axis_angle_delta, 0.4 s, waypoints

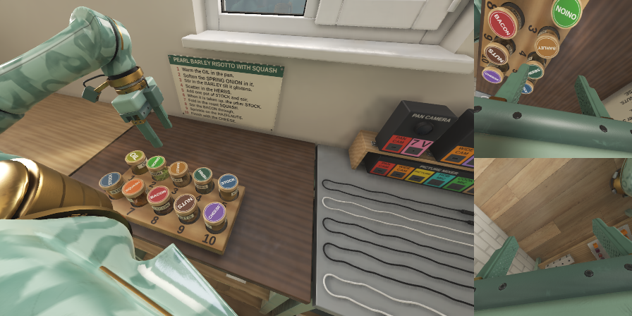R 29 -605 728, 0 -1 -100, -1 100 -1, 110. L 310 437 1036, 14 -17 -98, 79 62 1, 68. Base. Head 40 45. Camera 154 52 1313, 54 45 -71, 64 -77 0

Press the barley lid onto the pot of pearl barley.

right position: 0.0 0.0 0.1; rotation: -0.30 0.55 0.78 0.1
left position: 0.5 5.3 0.5; rotation: -0.68 0.73 0.03 0.4
